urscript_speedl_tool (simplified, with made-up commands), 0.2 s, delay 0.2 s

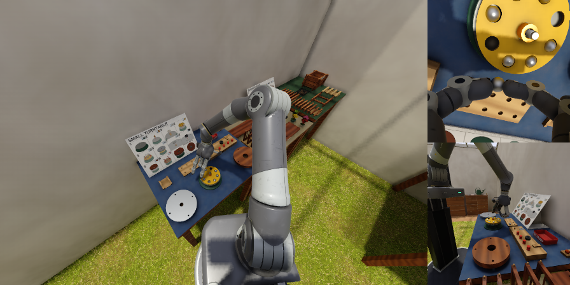R -58 806 519, -8 98 -15, -45 -18 -88, 11, tips 0 -19 158, 30 98 175, 0 15 160, -30 100 174. Base. Camera 1703, 0 75 66, 100 0 0

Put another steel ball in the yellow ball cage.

speedl(in_tool([0.045, -0.017, 0.060, -0.06, -0.05, 0.16]), a=5)
rq_move(255)
set_thumb([0.000, 0.000, 0.000])
set_index([0.000, -0.008, 0.006])
set_middle([0.000, 0.000, 0.000])
set_ring([0.000, -0.008, 0.008])
set_base([0.000, 0.000, 0.00])
